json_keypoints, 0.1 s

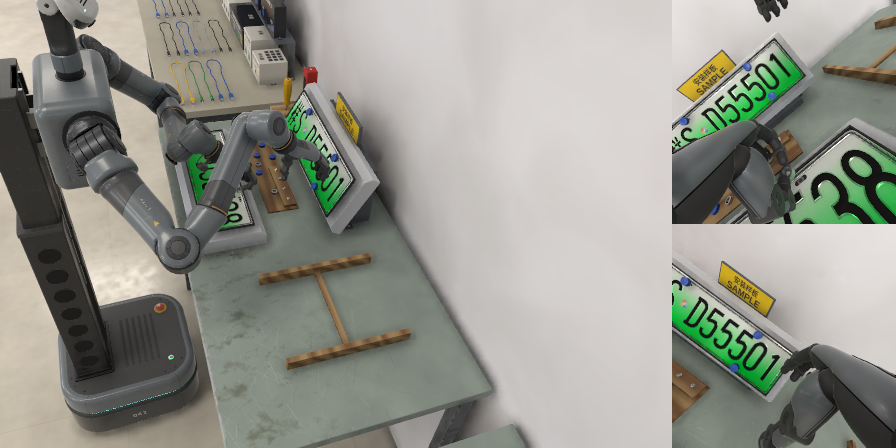R 560 -250 266, 1 9 -100, 100 1 1, 80, tips 17 -2 124, 28 95 125, 6 95 125, -17 95 121. L 433 -78 98, 4 -2 -100, -99 11 -4, 4, tips 17 -31 108, 25 -59 109, 6 -44 65, -13 -41 59. Base. Camera 129 -1348 1209, 33 65 -69, 92 -37 9
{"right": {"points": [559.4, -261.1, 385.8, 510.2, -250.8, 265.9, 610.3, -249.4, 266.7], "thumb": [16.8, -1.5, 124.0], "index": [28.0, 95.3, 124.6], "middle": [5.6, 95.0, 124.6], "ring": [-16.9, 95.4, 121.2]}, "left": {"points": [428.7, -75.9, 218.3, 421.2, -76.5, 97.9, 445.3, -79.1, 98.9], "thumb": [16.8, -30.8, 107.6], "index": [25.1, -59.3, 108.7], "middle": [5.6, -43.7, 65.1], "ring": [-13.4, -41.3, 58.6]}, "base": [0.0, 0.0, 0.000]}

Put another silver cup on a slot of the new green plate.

{"right": {"points": [559.4, -261.0, 385.8, 510.3, -250.8, 265.9, 610.2, -249.4, 266.7], "thumb": [16.8, -1.6, 123.6], "index": [27.9, 95.4, 124.5], "middle": [5.6, 95.1, 124.6], "ring": [-16.5, 95.3, 121.2]}, "left": {"points": [430.3, -75.8, 215.3, 423.7, -76.9, 95.0, 443.6, -79.0, 95.6], "thumb": [18.2, -34.3, 106.0], "index": [25.1, -56.3, 107.3], "middle": [5.6, -43.7, 65.0], "ring": [-13.2, -41.3, 58.5]}}
